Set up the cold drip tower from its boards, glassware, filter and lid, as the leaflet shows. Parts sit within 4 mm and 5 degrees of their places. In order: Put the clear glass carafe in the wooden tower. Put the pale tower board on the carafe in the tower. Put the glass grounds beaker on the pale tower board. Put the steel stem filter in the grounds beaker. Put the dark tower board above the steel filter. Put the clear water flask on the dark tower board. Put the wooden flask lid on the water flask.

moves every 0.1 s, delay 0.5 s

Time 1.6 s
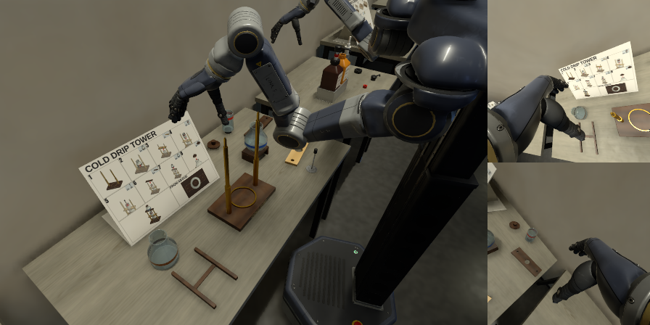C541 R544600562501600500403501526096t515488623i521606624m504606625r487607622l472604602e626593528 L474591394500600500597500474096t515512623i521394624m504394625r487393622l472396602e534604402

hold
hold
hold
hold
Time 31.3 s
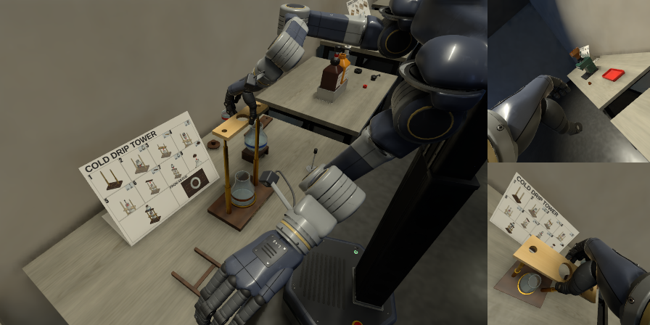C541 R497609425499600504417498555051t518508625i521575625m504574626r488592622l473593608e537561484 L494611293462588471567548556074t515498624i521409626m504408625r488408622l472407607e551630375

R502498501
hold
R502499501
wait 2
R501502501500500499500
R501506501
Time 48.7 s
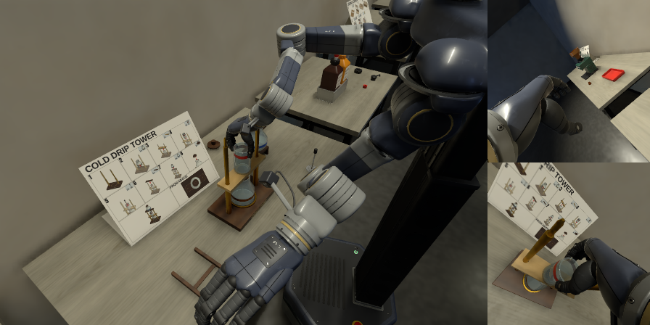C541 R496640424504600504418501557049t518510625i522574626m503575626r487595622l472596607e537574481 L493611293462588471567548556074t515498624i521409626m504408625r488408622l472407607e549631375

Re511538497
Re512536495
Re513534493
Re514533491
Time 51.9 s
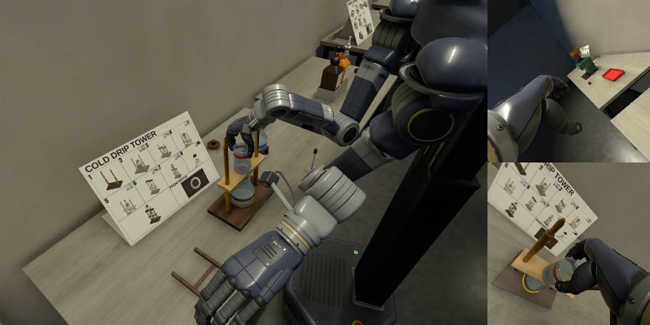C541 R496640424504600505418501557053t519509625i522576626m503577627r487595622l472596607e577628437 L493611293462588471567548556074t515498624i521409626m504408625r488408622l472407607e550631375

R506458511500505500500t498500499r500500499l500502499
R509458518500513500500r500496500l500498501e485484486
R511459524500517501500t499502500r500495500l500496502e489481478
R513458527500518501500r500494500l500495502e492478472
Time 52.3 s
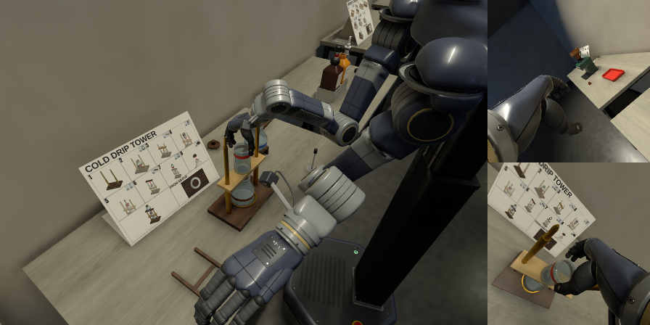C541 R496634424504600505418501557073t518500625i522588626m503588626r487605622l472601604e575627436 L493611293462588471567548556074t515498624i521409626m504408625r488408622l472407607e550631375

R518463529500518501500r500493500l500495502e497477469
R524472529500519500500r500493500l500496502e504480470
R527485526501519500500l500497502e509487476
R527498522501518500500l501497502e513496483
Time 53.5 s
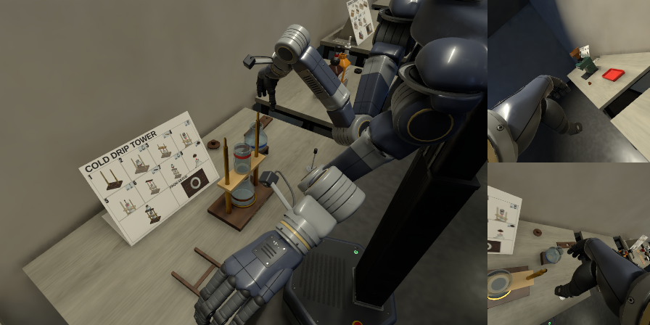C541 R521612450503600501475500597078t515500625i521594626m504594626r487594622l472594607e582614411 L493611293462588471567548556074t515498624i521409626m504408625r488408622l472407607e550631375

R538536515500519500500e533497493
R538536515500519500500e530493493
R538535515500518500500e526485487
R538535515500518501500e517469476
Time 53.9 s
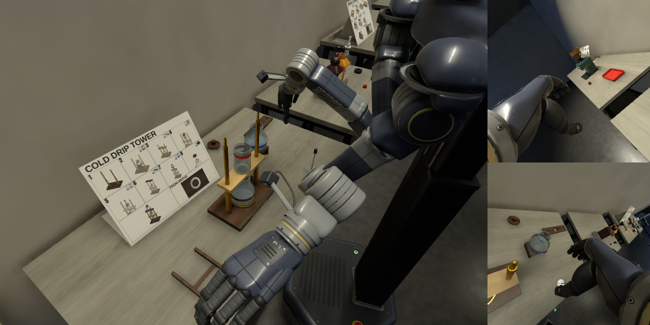C541 R537628457501600501502499600078t515500625i521594626m504594626r487594622l472595607e600617408 L493611294462588471567548556074t515498624i521409626m504408625r488408622l472407607e550631375

R538535515500519501500e506461472
R536533513500518500500e494463476
R530531511500515500500e486471483
R522531509500510500500e483479488
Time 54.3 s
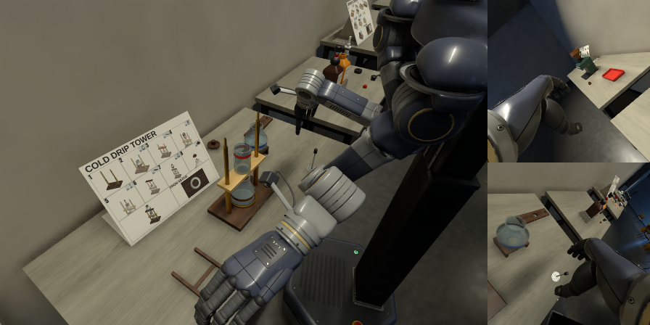C541 R553644463501600500529500596078t515500625i521594626m504594626r487594622l472595607e613613404 L493611294462588471567548556074t515498624i521409626m504408625r488408622l472407607e550631375

R514528506501506500500e483486493
R507523503e485490496
R503514501500500500500e489494498
hold
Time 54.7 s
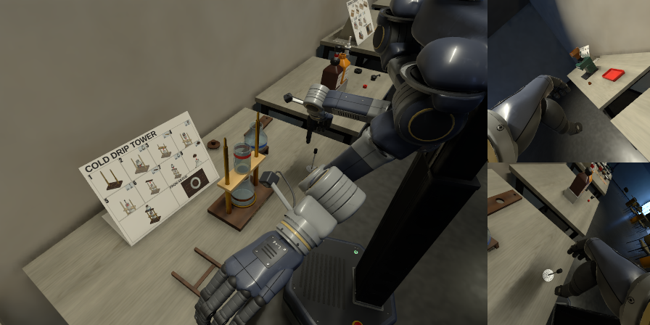C541 R567658468500600500553500585078t515500625i521594626m504594626r487594622l472595607e613598394 L493611293462588471567548556074t515498624i521409626m504408625r488408622l472407607e550631375

hold
hold
R501501501i500501500m500499500
R501505500t500508500i500492500m500491500r500491500l500492502e496499500
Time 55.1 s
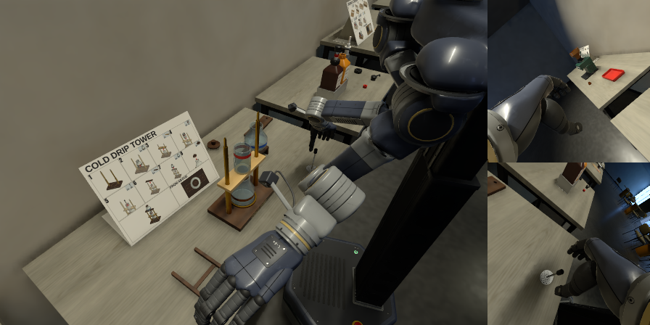C541 R571668470500600500557500582078t515500625i521594626m504594626r487594622l472595607e606593392 L493611294462588471567548556074t515498624i521409626m504408625r488408622l472407607e550631375

R501509500t500511500i500490500m500488500r500488500l500489502e491496499
R501512500t500510500i500490500m500488500r500488500l500489501e489495499
R501513500t500510500i500490500m500488500r500488500l500487500e491500502
R501513500499501500500t500509500i500489500m500493500r500490500l500495500
R502510500t500509500i500490500m500494500r500495500l500494500
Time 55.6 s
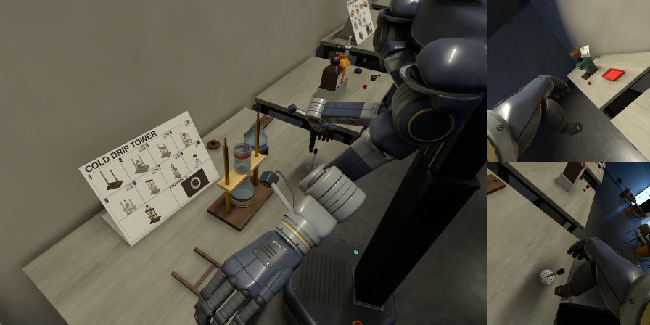C541 R571669470500600500557500582078t515500625i521594626m504593626r487594622l472595607e606593392 L493611293462588471567548556074t515498624i521409626m504408625r488408622l472407607e550631375

R502506500500500500500t500502500m500496500r500497500
R501502501t500503500
Rt500502499i500498499
Rt500509498i500496499m500498499
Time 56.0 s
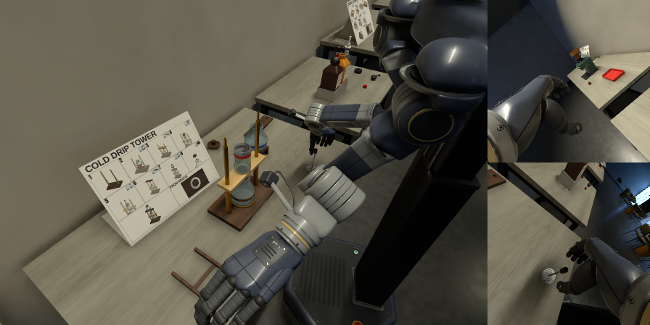C541 R571674470500600500557500582051t515513625i521580626m504577626r487578622l472578609e602593392 L493611293462588471567548556074t515498624i521409626m504408625r488408622l472407607e550631375

Rt501508500i500494500m500494500
Rt501513501i500494501m499494502
Rt501512501i500494500m500493501
Rt501509500i500494500m500493500
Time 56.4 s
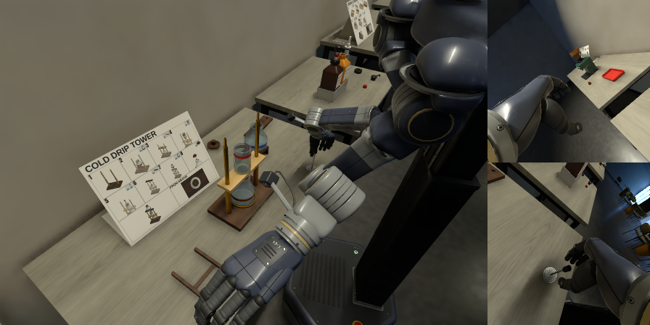C541 R571676470500600500557500582039t515519625i521572626m504572626r488573622l472575609e602594392 L493611293462588471567548556074t515498624i521409626m504408625r488408622l472407607e550631375

Ri500494500m500491499
Ri500494500m500493499
hold
Rt499501500m501497499
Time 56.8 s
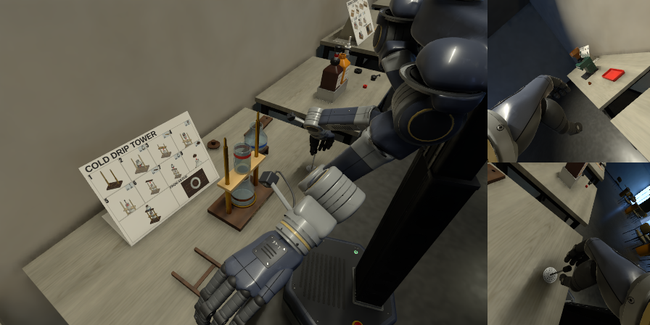C541 R571676470500600500557500582022t516530625i521566626m504567627r488573622l472575609e602594392 L493611293462588471567548556074t515498624i521409626m504408625r488408622l472407607e550631375

Rt499502499i500497499m501496498
Rt499505499i500496499m501495498
Rt499507498i499495499
Rt499509497m500495498
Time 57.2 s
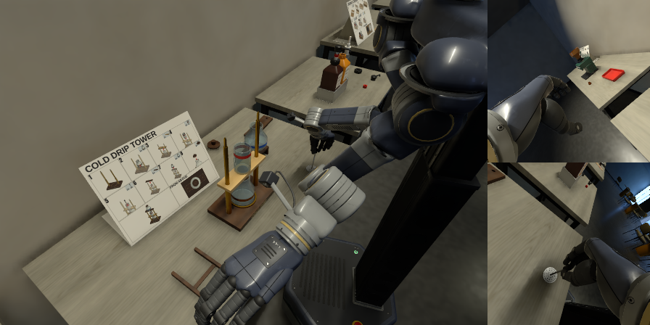C541 R571676470500600500557500582008t517536625i521559626m504559626r488573622l472575609e602594392 L493611293462588471567548556074t515498624i521409626m504408625r488408622l472407607e550631375

Rt499510496m499495497
R501499501
R501493501
R501485500
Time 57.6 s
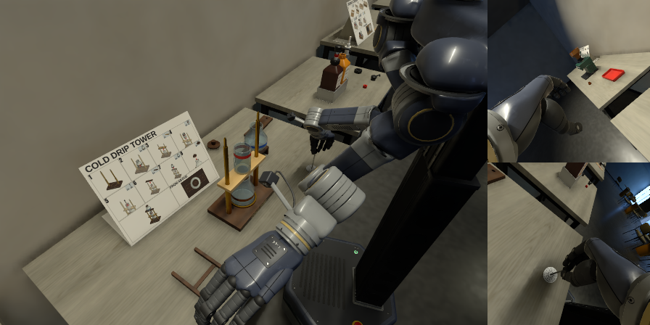C541 R571676470500600500557500582007t516535625i521557625m505557625r488573622l472575609e602594392 L493611293462588471567548556074t515498624i521409626m504408625r488408622l472407607e550631375

R501476500
R501471500
R501475501
R501482501
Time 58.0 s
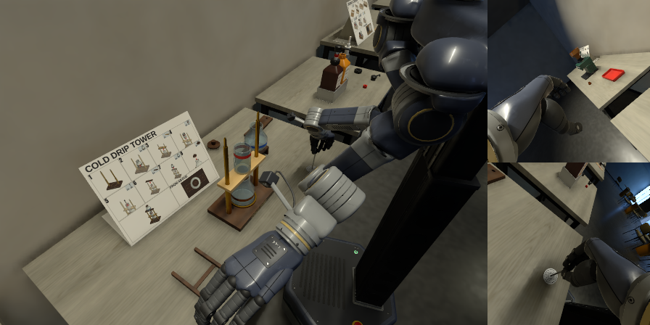C541 R571676470500600500557500582005t516536624i521557626m503557625r488573622l472575609e602593392 L493611293462588471567548556074t515498624i521409626m504408625r488408622l472407607e550631375

R501490501
hold
hold
hold
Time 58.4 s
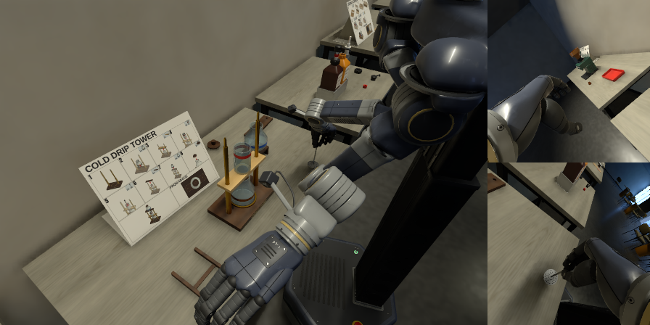C541 R571665470500600500557500582005t516537624i521557626m503557625r488573622l472575609e603588390 L493611293462588471567548556074t515498624i521409626m504408625r488408622l472407607e550631375

hold
hold
Re505507502
Re511514504
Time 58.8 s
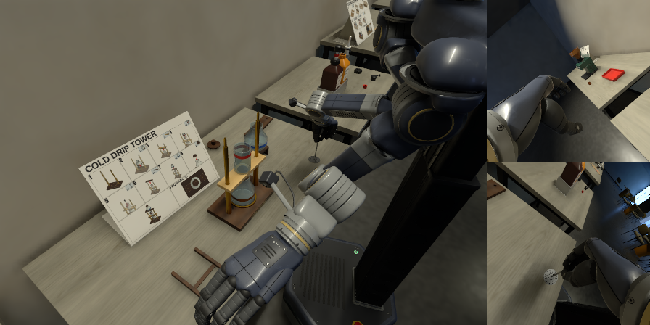C541 R571662470500600500557500582005t516537624i521557626m503557625r488573622l472575609e603587389 L493611293462588471567548556074t515498624i521409626m504408625r488408622l472407607e550631375

Re513518506
R497497498500498500500
R492493494500495500500e499489496
R484487488500491500500e495476492
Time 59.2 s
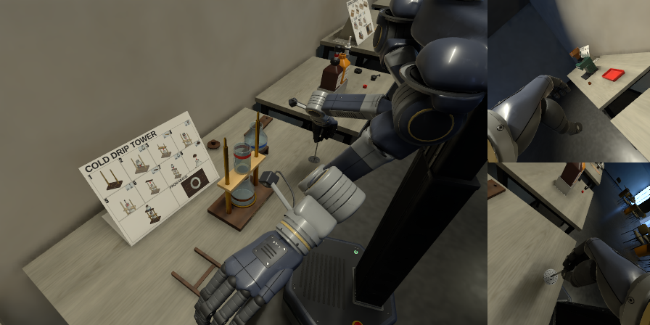C541 R571662470500600500557500582005t516537624i521557626m503557625r488573622l472575609e604588390 L493611293462588471567548556074t515498624i521409626m504408625r488408622l472407607e550631375

R476481483500487500500e501478493
R470475479500483501500e509485496
R468472477500482501500e511489497
R467471475500482501500e509489497
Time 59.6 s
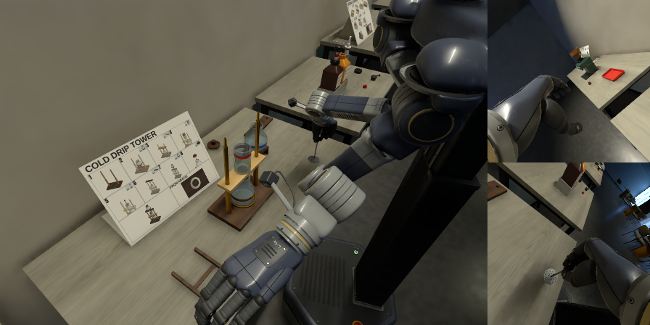C541 R569661468500600500555500584005t516537624i521557626m503557625r488573622l472575609e608590390 L494611294462588471567548556074t515498624i521409626m504408625r488408622l472407607e550631375

R466470474501482501500e506487497
R468470473501482501500e507487497
R471471474500482501500e505489498
R474473476500482501500e505488498
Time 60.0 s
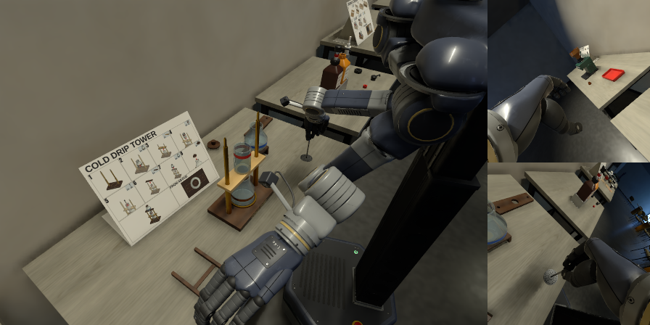C541 R556651459500600500534500594005t516537624i521557626m503557625r488573622l472575609e610583388 L493611293462588471567548556074t515498624i521409626m504408625r488408622l472407607e550631375

R477474477500481501500e506493499
R478473476500481502500e507502501
R478473476500482502500
R477471474500482501500
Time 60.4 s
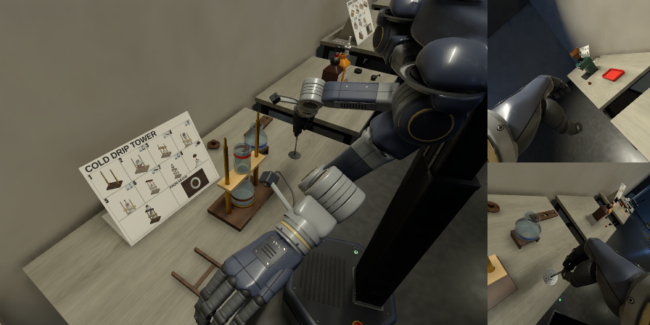C541 R542638448499600501507499600005t516537624i521557626m503557625r488573622l472575609e612577387 L493611293462588471567548556074t515498624i521409626m504408625r488408622l472407607e550631375

R477470473500482501500
R477469473501481501500
R477469472501481501500
R478471475500482501500
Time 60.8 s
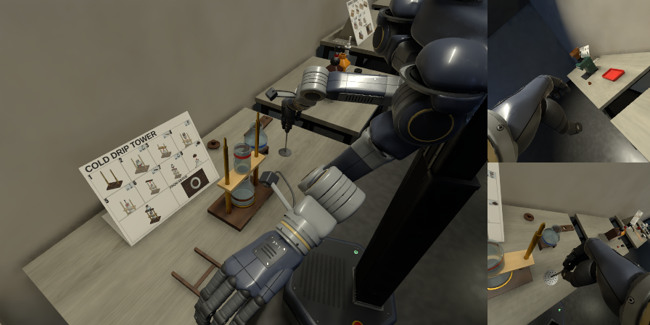C541 R531626437497600501479499598005t516537624i521557626m503557625r488573622l472575609e615575387 L493611293462588471567548556074t515498624i521409626m504408625r488408622l472407607e550631375

R479474479500482501500
R474478489500482501500
R466482501500482501500e473491499
R464491511500483501500e468497501
